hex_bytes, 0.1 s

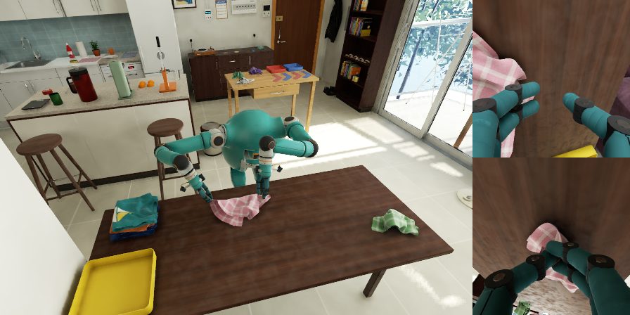R -173 843 850, 46 88 -14, -19 25 95, 0, tips 0 -3 144, 12 2 146, -12 7 146. L 86 779 811, -10 94 -33, 20 -31 -93, 26, tips 0 22 145, 12 -21 147, -12 -21 147. Base. Camera 959, -3 58 82, 100 5 0

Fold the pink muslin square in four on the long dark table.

7A980C826800800800FFF800800800800800800800800800800800800800800800CBB80080080080080080080080080080B7A27FF
